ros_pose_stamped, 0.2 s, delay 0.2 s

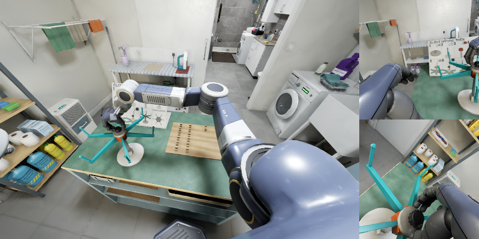R 592 24 1097, 4 -1 -100, 57 82 1, 38, tips 14 21 124, 24 73 125, 6 73 125, -10 40 66, -21 39 59. L 515 351 1169, 15 -58 -80, -92 21 -32, 96, tips 15 12 123, 21 -106 124, 4 -106 125, -13 -107 122, -28 -104 102. Base. Camera 106 -41 1529, 63 -36 -69, -50 -87 0
right_pose: {position: {x: 0.5924, y: 0.0239, z: 1.0975}, orientation: {x: 0.298, y: 0.954, z: 0.000, w: 0.022}}
right_gripper: {position: 0.0377}
right_thumb: {thumb_x: 0.0145, thumb_y: 0.0205, thumb_z: 0.1242}
right_index: {index_x: 0.0239, index_y: 0.0731, index_z: 0.1254}
right_middle: {middle_x: 0.0064, middle_y: 0.0734, middle_z: 0.1250}
right_ring: {ring_x: -0.0098, ring_y: 0.0405, ring_z: 0.0658}
right_little: {little_x: -0.0211, little_y: 0.0389, little_z: 0.0593}
left_pose: {position: {x: 0.5153, y: 0.3505, z: 1.1686}, orientation: {x: 0.554, y: -0.770, z: 0.294, w: 0.116}}
left_gripper: {position: 0.0960}
left_thumb: {thumb_x: 0.0150, thumb_y: 0.0121, thumb_z: 0.1231}
left_index: {index_x: 0.0211, index_y: -0.1057, index_z: 0.1242}
left_middle: {middle_x: 0.0040, middle_y: -0.1062, middle_z: 0.1253}
left_ring: {ring_x: -0.0125, ring_y: -0.1069, ring_z: 0.1216}
left_little: {little_x: -0.0281, little_y: -0.1044, little_z: 0.1022}
base: {forward: 0.0000, left: 0.0000, turn_left: 0.000}

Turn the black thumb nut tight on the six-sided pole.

right_pose: {position: {x: 0.5925, y: 0.0238, z: 1.0967}, orientation: {x: 0.132, y: 0.991, z: 0.007, w: 0.021}}
right_gripper: {position: 0.0380}
right_thumb: {thumb_x: 0.0146, thumb_y: 0.0206, thumb_z: 0.1242}
right_ring: {ring_x: -0.0099, ring_y: 0.0405, ring_z: 0.0659}
right_little: {little_x: -0.0208, little_y: 0.0390, little_z: 0.0593}
left_pose: {position: {x: 0.5154, y: 0.3505, z: 1.1684}, orientation: {x: 0.554, y: -0.770, z: 0.294, w: 0.116}}
base: {forward: 0.0001, left: 0.0000, turn_left: 0.000}
